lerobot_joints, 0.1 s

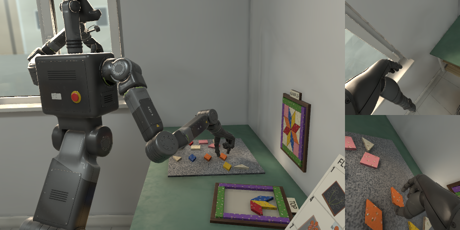R joints -20 31 31 109 24 -67 21, 309 -540 35, 0 0 -100, 82 -58 0, 27, tips 15 18 125, 15 76 125, 6 44 74, -10 40 66, -21 39 59. L joints 103 50 -57 119 83 -109 64, 387 199 478, 0 0 -100, -100 0 0, 96, tips 15 12 123, 21 -106 124, 4 -106 125, -13 -107 122, -28 -104 102. Torso joints 366. Base. Camera -929 -822 527, 89 39 -23, 39 -92 -4
{"right_j1.pos": -20.1, "right_j2.pos": 30.6, "right_j3.pos": 31.3, "right_j4.pos": 108.5, "right_j5.pos": 24.1, "right_j6.pos": -67.3, "right_j7.pos": 21.0, "right_grip.pos": 28, "right_thumb_x.pos": 14.8, "right_thumb_y.pos": 17.7, "right_thumb_z.pos": 124.6, "right_index_x.pos": 14.9, "right_index_y.pos": 75.6, "right_index_z.pos": 125.4, "right_middle_x.pos": 6.4, "right_middle_y.pos": 43.6, "right_middle_z.pos": 74.2, "right_ring_x.pos": -9.5, "right_ring_y.pos": 40.0, "right_ring_z.pos": 65.5, "right_little_x.pos": -21.3, "right_little_y.pos": 39.0, "right_little_z.pos": 59.2, "left_j1.pos": 103.3, "left_j2.pos": 50.1, "left_j3.pos": -57.3, "left_j4.pos": 119.4, "left_j5.pos": 83.1, "left_j6.pos": -109.2, "left_j7.pos": 63.9, "left_grip.pos": 100, "left_thumb_x.pos": 15.0, "left_thumb_y.pos": 12.0, "left_thumb_z.pos": 123.1, "left_index_x.pos": 21.1, "left_index_y.pos": -105.7, "left_index_z.pos": 124.2, "left_middle_x.pos": 4.0, "left_middle_y.pos": -106.2, "left_middle_z.pos": 125.3, "left_ring_x.pos": -12.5, "left_ring_y.pos": -106.9, "left_ring_z.pos": 121.5, "left_little_x.pos": -28.1, "left_little_y.pos": -104.4, "left_little_z.pos": 102.2, "t1.pos": 365.9, "forward.pos": 0.0, "left.pos": 0.0, "turn_left.pos": 0.0}

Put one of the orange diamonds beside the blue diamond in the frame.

{"right_j1.pos": -19.9, "right_j2.pos": 29.7, "right_j3.pos": 30.7, "right_j4.pos": 107.4, "right_j5.pos": 23.0, "right_j6.pos": -65.9, "right_j7.pos": 21.2, "right_grip.pos": 22, "right_thumb_x.pos": 14.8, "right_thumb_y.pos": 21.7, "right_thumb_z.pos": 124.5, "right_index_x.pos": 14.9, "right_index_y.pos": 70.6, "right_index_z.pos": 125.3, "right_middle_x.pos": 6.4, "right_middle_y.pos": 43.6, "right_middle_z.pos": 74.3, "right_ring_x.pos": -9.5, "right_ring_y.pos": 39.9, "right_ring_z.pos": 65.5, "right_little_x.pos": -21.1, "right_little_y.pos": 39.0, "right_little_z.pos": 58.9, "left_j1.pos": 103.3, "left_j2.pos": 50.1, "left_j3.pos": -57.3, "left_j4.pos": 119.4, "left_j5.pos": 83.1, "left_j6.pos": -109.2, "left_j7.pos": 63.9, "left_grip.pos": 100, "left_thumb_x.pos": 15.0, "left_thumb_y.pos": 12.0, "left_thumb_z.pos": 123.1, "left_index_x.pos": 21.1, "left_index_y.pos": -105.7, "left_index_z.pos": 124.2, "left_middle_x.pos": 4.0, "left_middle_y.pos": -106.2, "left_middle_z.pos": 125.3, "left_ring_x.pos": -12.5, "left_ring_y.pos": -106.9, "left_ring_z.pos": 121.5, "left_little_x.pos": -28.1, "left_little_y.pos": -104.4, "left_little_z.pos": 102.2, "t1.pos": 365.9, "forward.pos": 0.0, "left.pos": 0.0, "turn_left.pos": 0.0}
